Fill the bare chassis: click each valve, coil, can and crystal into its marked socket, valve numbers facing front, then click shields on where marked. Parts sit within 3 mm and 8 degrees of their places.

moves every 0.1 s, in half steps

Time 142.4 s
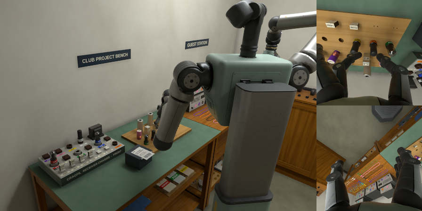C523 R662587593499600499401499486126t500425645i523574647m500574647r477574647e703502530 L512680595481597517436501423035t500527644i523398629m500474647r477397629e511650498

L586514555
L585520554
L580528553
L566538544
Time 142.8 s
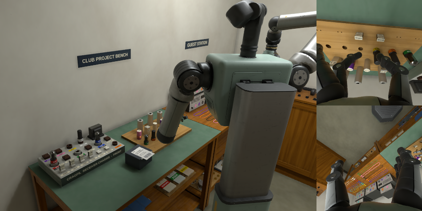C523 R663587593499600499401499486126t500425645i523574647m500574647r477574647e703502530 L530685607481597517436501423035t500527644i523398629m500474647r477397629e515648511

L551544534
L531542520
L511536506
L503528500
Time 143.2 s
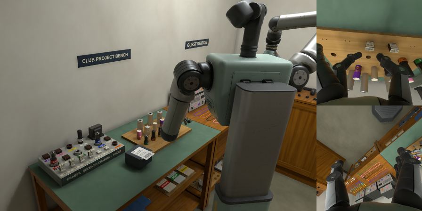C523 R663587593499600499401499486126t500425645i523574647m500574647r477574647e703502530 L536694611481597517436501423035t500527644i523398629m500474647r477397629e519647516

L500516497
hold
L497502497
hold
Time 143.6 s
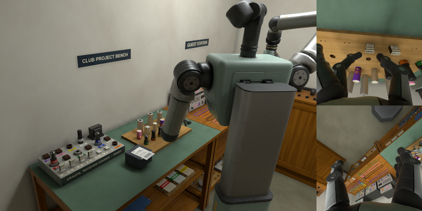C523 R663587593499600499401499486126t500425645i523574647m500574647r477574647e703502530 L536696611482597517436502424035t500527644i523398629m500474647r477397629e520648515

hold
hold
hold
L497498497
hold
L497498497
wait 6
L500506497
L503514497t500499501m500502500
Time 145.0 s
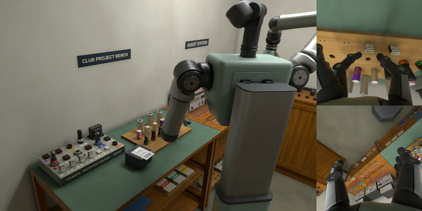C523 R663587593499600499401499486126t500425645i523574647m500574647r477574647e703502530 L536696611482597517436502424035t500527644i523398629m500474647r477397629e520648515

L504520496t500498500m500504499
L501522496t500489497i500501502m500517494r500504503
L499518496t500498500i500499500m500502500r500499500
L499510499t500496500m500502501
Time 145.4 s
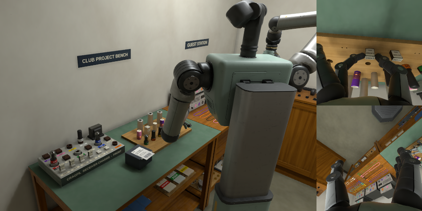C523 R663587593499600499401499486126t500425645i523574647m500574647r477574647e703502530 L536701611482597517436501424022t500522644i523397629m500483644r477400631e520648514

Lt500495499i500501501m500507499r500499499
Lt500478491i500504503m500532484r500504504
Lt500466481i500507506m500548466r500506505
Lt500463478i500506505m500549462r500506505
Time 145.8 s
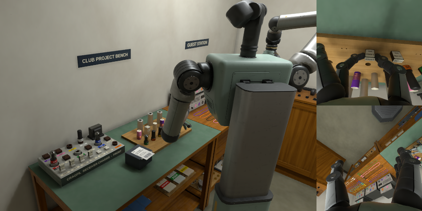C523 R663587593499600499401499486126t500425645i523574647m500574647r477574647e703502530 L536701611482597517436502424017t500520643i523401632m500485645r477400632e521648514

Li500506505r500506505
L499490499i500506505r500506505
L499482499i500507505r500507505
L497474497i500507505
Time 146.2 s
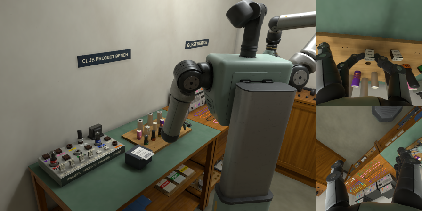C523 R663587593499600499401499486126t500425645i523574647m500574647r477574647e703502530 L536700611482597517436502424017t500519643i523407637m500485645r477408638e520648514

L497466497i500504503m500549462
L492454494i500503502r500504503
L483444489i500501500r500505503
L465442476
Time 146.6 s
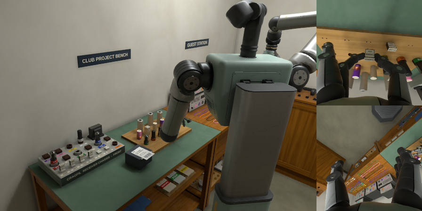C523 R663587593499600499401499486126t500425645i523574647m500574647r477574647e703502530 L534690610482597518435502424017t500519643i523412641m500485645r477413641e518648514

L446442463i500501500r500501500
L429450455i500504502r500501500
L421462449i500506503r500502501e470506456
L413472443i500506503r500504502
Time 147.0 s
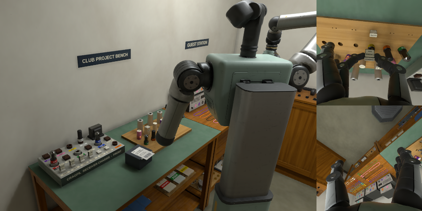C523 R663587593499600499401499486126t500425645i523574647m500574647r477574647e703502530 L520680601482597518435502424017t500519643i523416642m500485645r477416642e513649506

L414480445
L411486445i500505502r500503501
L413490443500500500500
L412494443r500502501
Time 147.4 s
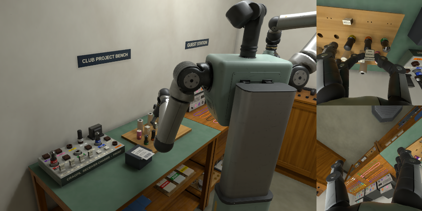C523 R662587593499600499401499486126t500425645i523574647m500574647r477574647e703502530 L501677589483597518435503424017t500519643i523421645m500485645r477420644e512651494

L410496443501500501500r500503501
L410496443
L412498443500500500500
L412498443
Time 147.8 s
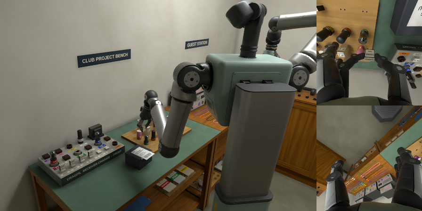C523 R662587593499600499401499486126t500425645i523574647m500574647r477574647e703502530 L482676577483597519435504424017t500519643i523422645m500485645r477423645e519652487

L411498445500500500500
L410498443
L414498445501500501500
L411498445
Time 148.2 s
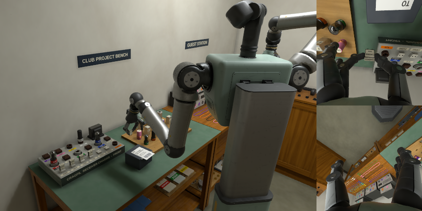C523 R662587593499600499401499486126t500425645i523574647m500574647r477574647e703502530 L462676564484597520435505424017t500519643i523422645m500485645r477423645e525653489

L411502445500500500500
L411502445
L410502443500498500500
L410504443
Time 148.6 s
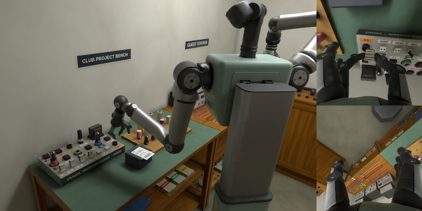C523 R662587593499600499401499486126t500425645i523574647m500574647r477574647e703502530 L443677552485597520435506424017t500519643i523422645m500485645r477423645e524652498

L411508445
L422512450
L435516457
L455520469
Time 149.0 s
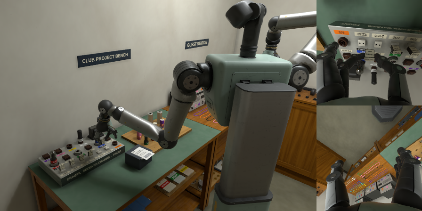C523 R662587593499600499401499486126t500425645i523574647m500574647r477574647e703502530 L426680542485597520435506424017t500519643i523422645m500485645r477423645e516650504

L470520479
L487518490
L497512497
L501506499
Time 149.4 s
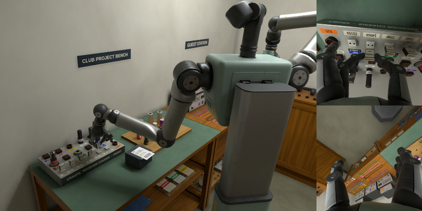C523 R662587593499600499401499486126t500425645i523574647m500574647r477574647e703502530 L422684539485597520435505424017t500519643i523422645m500485645r477423645e515650505

hold
hold
hold
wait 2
L504500499
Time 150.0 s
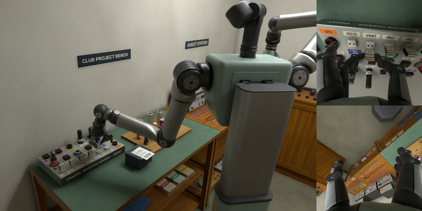C523 R662587593499600499401499486126t500425645i523574647m500574647r477574647e703502530 L422685539484597520435505424017t500519643i523422645m500485645r477423645e515650505

hold
hold
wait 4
L500504500499500501500
L499510499496500501500
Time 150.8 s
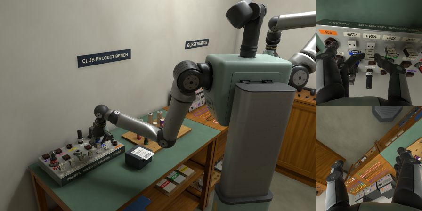C523 R662587593499600499401499486126t500425645i523574647m500574647r477574647e703502530 L422686540484597519435504424017t500519643i523422645m500485645r477423645e515650504

L500510497
L500508497
L501508499
L501510499
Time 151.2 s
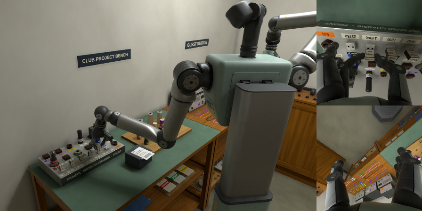C523 R662587593499600499401499486126t500425645i523574647m500574647r477574647e703502530 L422688539484597518435503424017t500519643i523422645m500485645r477423645e515650503

L500510497
L500510497
hold
L501500499
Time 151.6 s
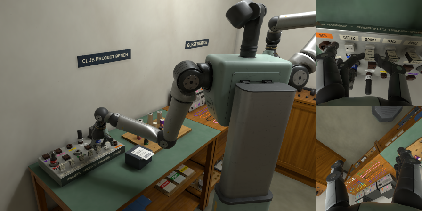C523 R662587593499600499401499486126t500425645i523574647m500574647r477574647e703502530 L422690539484597518435503424017t500519643i523422645m500485645r477423645e516650503

hold
hold
L501510499
L501522499
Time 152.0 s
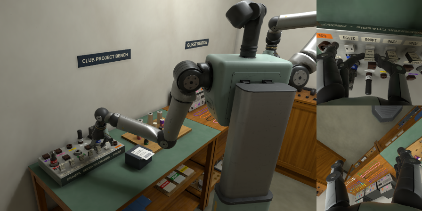C523 R662587593499600499401499486126t500425645i523574647m500574647r477574647e703502530 L422690539483597518435503424016t500518643i523422645m500484644r477423645e516650503

L501528499
L501534499
hold
hold
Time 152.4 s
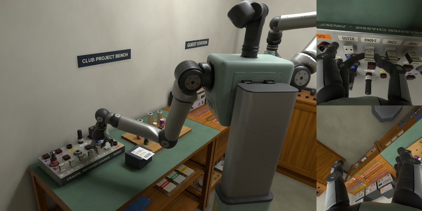C523 R663588593499600499401499486126t500425645i523574647m500574647r477574647e703502530 L422691539482597518435503424016t500518642i523422645m500484644r477423645e516650504

hold
hold
L501518501
L501506501t500468482m500548465
